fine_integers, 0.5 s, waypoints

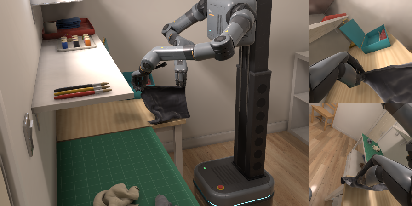R 354 70 952, 2 5 -100, 39 92 5, 0, tips 13 43 124, 23 47 124, 6 51 125, -13 47 121. L 587 64 963, 1 -15 -99, -35 93 -14, 0, tips 18 -43 121, 24 -56 124, 6 -53 123, -13 -52 121. Base. Camera 970 1757 1581, -24 -90 -38, -96 28 -6
35427,6992,95235,6287,30707,815,0,1336,4301,12374,2348,4719,12381,560,5128,12525,-1259,4724,12052,58748,6435,96260,5487,-30650,2290,0,1750,-4291,12121,2435,-5632,12386,560,-5348,12298,-1299,-5170,12076,0,0,0

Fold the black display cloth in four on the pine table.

35168,2784,91731,6683,30701,397,0,2026,7153,11067,2190,3360,11739,560,4139,12053,-1310,4713,12054,58735,2187,92839,5621,-30797,1742,0,2018,-6124,11250,2335,-4323,11862,560,-5087,12104,-1342,-5251,12079,5,0,-1
